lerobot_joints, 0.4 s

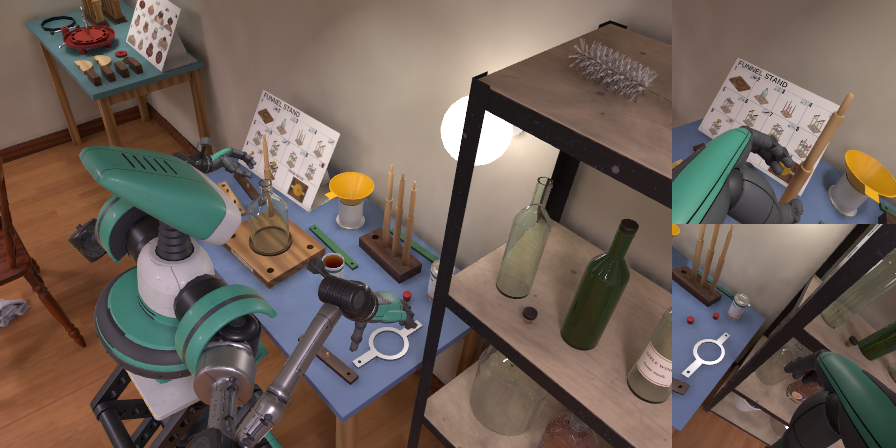R joints 83 129 -39 140 -66 71 -159, 296 -360 1124, 0 0 -100, 100 -1 0, 96, tips 15 -12 123, 21 106 124, 4 106 125, -13 107 122, -28 104 102. L joints -21 45 42 119 61 -44 62, 486 460 968, 64 -53 -55, -66 -75 -5, 36, tips 15 -21 124, 24 -73 126, 6 -72 125, -10 -40 66, -22 -39 59. Torso joints 228. Base. Camera -220 -877 2045, 47 59 -66, 79 -62 1
{"right_j1.pos": 83.2, "right_j2.pos": 129.2, "right_j3.pos": -39.3, "right_j4.pos": 139.6, "right_j5.pos": -65.8, "right_j6.pos": 71.4, "right_j7.pos": -159.2, "right_grip.pos": 100, "right_thumb_x.pos": 15.0, "right_thumb_y.pos": -12.1, "right_thumb_z.pos": 123.0, "right_index_x.pos": 21.1, "right_index_y.pos": 105.7, "right_index_z.pos": 124.2, "right_middle_x.pos": 4.0, "right_middle_y.pos": 106.4, "right_middle_z.pos": 125.3, "right_ring_x.pos": -12.5, "right_ring_y.pos": 106.7, "right_ring_z.pos": 121.6, "right_little_x.pos": -28.1, "right_little_y.pos": 104.4, "right_little_z.pos": 102.2, "left_j1.pos": -21.5, "left_j2.pos": 44.6, "left_j3.pos": 41.8, "left_j4.pos": 118.7, "left_j5.pos": 60.6, "left_j6.pos": -43.6, "left_j7.pos": 61.5, "left_grip.pos": 38, "left_thumb_x.pos": 14.8, "left_thumb_y.pos": -21.4, "left_thumb_z.pos": 124.4, "left_index_x.pos": 24.2, "left_index_y.pos": -72.8, "left_index_z.pos": 125.9, "left_middle_x.pos": 6.4, "left_middle_y.pos": -72.4, "left_middle_z.pos": 125.2, "left_ring_x.pos": -9.9, "left_ring_y.pos": -40.0, "left_ring_z.pos": 65.9, "left_little_x.pos": -21.6, "left_little_y.pos": -39.2, "left_little_z.pos": 59.1, "t1.pos": 227.9, "forward.pos": 0.0, "left.pos": 0.0, "turn_left.pos": 0.0}

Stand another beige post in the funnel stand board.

{"right_j1.pos": 83.1, "right_j2.pos": 129.1, "right_j3.pos": -39.4, "right_j4.pos": 139.7, "right_j5.pos": -66.0, "right_j6.pos": 71.2, "right_j7.pos": -159.1, "right_grip.pos": 100, "right_thumb_x.pos": 14.9, "right_thumb_y.pos": -12.0, "right_thumb_z.pos": 123.1, "right_index_x.pos": 21.1, "right_index_y.pos": 105.6, "right_index_z.pos": 124.3, "right_middle_x.pos": 3.9, "right_middle_y.pos": 106.3, "right_middle_z.pos": 125.3, "right_ring_x.pos": -12.6, "right_ring_y.pos": 106.7, "right_ring_z.pos": 121.6, "right_little_x.pos": -28.2, "right_little_y.pos": 104.3, "right_little_z.pos": 102.2, "left_j1.pos": -13.1, "left_j2.pos": 43.6, "left_j3.pos": 34.2, "left_j4.pos": 134.2, "left_j5.pos": 37.7, "left_j6.pos": -54.5, "left_j7.pos": 87.9, "left_grip.pos": 39, "left_thumb_x.pos": 14.8, "left_thumb_y.pos": -20.4, "left_thumb_z.pos": 124.4, "left_index_x.pos": 24.1, "left_index_y.pos": -72.8, "left_index_z.pos": 125.9, "left_middle_x.pos": 6.4, "left_middle_y.pos": -73.4, "left_middle_z.pos": 125.2, "left_ring_x.pos": -10.0, "left_ring_y.pos": -39.9, "left_ring_z.pos": 65.9, "left_little_x.pos": -21.2, "left_little_y.pos": -39.0, "left_little_z.pos": 58.5, "t1.pos": 228.7, "forward.pos": 0.1, "left.pos": -0.3, "turn_left.pos": 0.0}
